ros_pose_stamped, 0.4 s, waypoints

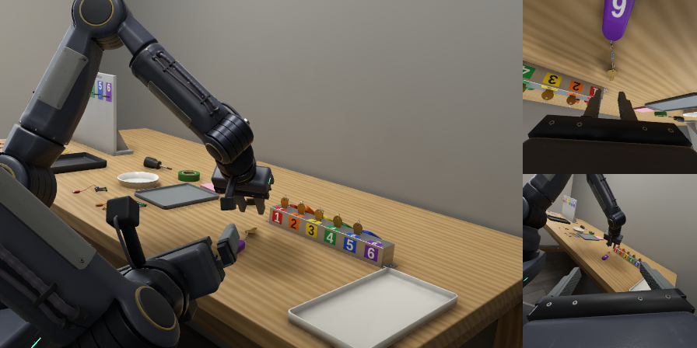R 450 -47 151, -8 99 -7, 90 10 43, 110. L 446 435 61, 11 65 -75, -99 14 -2, 30. Camera 626 -637 405, -15 96 -24, 98 17 6
right_pose: {position: {x: 0.4499, y: -0.0474, z: 0.1510}, orientation: {x: -0.365, y: -0.634, z: -0.563, w: 0.385}}
right_gripper: {position: 0.1100}
left_pose: {position: {x: 0.4458, y: 0.4347, z: 0.0609}, orientation: {x: -0.615, y: 0.705, z: 0.223, w: 0.273}}
left_gripper: {position: 0.0301}

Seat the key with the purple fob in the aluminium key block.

right_pose: {position: {x: 0.4500, y: -0.0475, z: 0.1509}, orientation: {x: -0.365, y: -0.634, z: -0.563, w: 0.385}}
left_pose: {position: {x: 0.4446, y: 0.4345, z: 0.0406}, orientation: {x: -0.607, y: 0.713, z: 0.227, w: 0.269}}
